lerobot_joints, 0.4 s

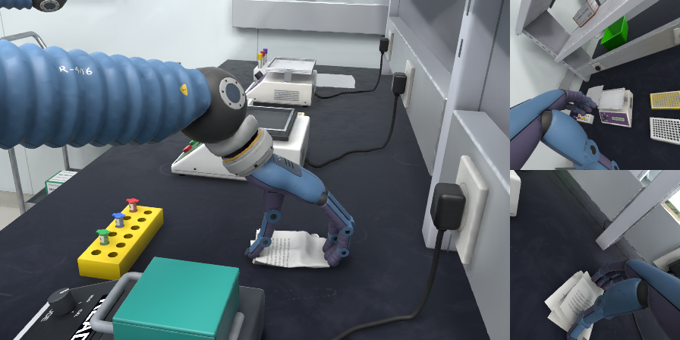R joints 87 93 -97 104 56 -50 57, 595 -760 14, 4 2 -100, 85 -53 2, 90, tips 16 -8 141, 23 97 142, 6 96 142, -11 98 138. L joints 85 4 -46 78 35 -107 47, 842 -83 375, 0 0 -100, -100 0 0, 116, tips 15 27 139, 23 -111 142, 6 -111 142, -10 -112 137. Torso joints 352. Camera 239 -1185 373, 52 75 -40, 83 -56 2
{"right_j1.pos": 86.8, "right_j2.pos": 93.5, "right_j3.pos": -97.0, "right_j4.pos": 103.7, "right_j5.pos": 56.0, "right_j6.pos": -50.3, "right_j7.pos": 57.4, "right_grip.pos": 78, "right_thumb_x.pos": 15.8, "right_thumb_y.pos": -8.3, "right_thumb_z.pos": 141.0, "right_index_x.pos": 23.3, "right_index_y.pos": 97.1, "right_index_z.pos": 142.1, "right_middle_x.pos": 5.9, "right_middle_y.pos": 96.5, "right_middle_z.pos": 141.7, "right_ring_x.pos": -10.5, "right_ring_y.pos": 97.6, "right_ring_z.pos": 137.9, "left_j1.pos": 84.9, "left_j2.pos": 4.4, "left_j3.pos": -46.3, "left_j4.pos": 78.3, "left_j5.pos": 35.3, "left_j6.pos": -107.3, "left_j7.pos": 46.7, "left_grip.pos": 100, "left_thumb_x.pos": 15.2, "left_thumb_y.pos": 26.8, "left_thumb_z.pos": 138.8, "left_index_x.pos": 23.0, "left_index_y.pos": -110.9, "left_index_z.pos": 142.2, "left_middle_x.pos": 6.0, "left_middle_y.pos": -110.9, "left_middle_z.pos": 142.1, "left_ring_x.pos": -10.5, "left_ring_y.pos": -111.6, "left_ring_z.pos": 137.4, "t1.pos": 351.8}

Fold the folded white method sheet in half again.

{"right_j1.pos": 86.6, "right_j2.pos": 93.4, "right_j3.pos": -97.2, "right_j4.pos": 103.6, "right_j5.pos": 55.9, "right_j6.pos": -50.1, "right_j7.pos": 57.6, "right_grip.pos": 67, "right_thumb_x.pos": 16.1, "right_thumb_y.pos": -8.0, "right_thumb_z.pos": 141.0, "right_index_x.pos": 23.3, "right_index_y.pos": 83.1, "right_index_z.pos": 142.1, "right_middle_x.pos": 6.0, "right_middle_y.pos": 82.5, "right_middle_z.pos": 141.8, "right_ring_x.pos": -10.5, "right_ring_y.pos": 83.7, "right_ring_z.pos": 137.9, "left_j1.pos": 84.9, "left_j2.pos": 4.4, "left_j3.pos": -46.4, "left_j4.pos": 78.2, "left_j5.pos": 35.3, "left_j6.pos": -107.2, "left_j7.pos": 46.7, "left_grip.pos": 100, "left_thumb_x.pos": 15.2, "left_thumb_y.pos": 26.8, "left_thumb_z.pos": 138.8, "left_index_x.pos": 23.0, "left_index_y.pos": -110.9, "left_index_z.pos": 142.2, "left_middle_x.pos": 6.0, "left_middle_y.pos": -110.9, "left_middle_z.pos": 142.1, "left_ring_x.pos": -10.5, "left_ring_y.pos": -111.6, "left_ring_z.pos": 137.4, "t1.pos": 351.7}
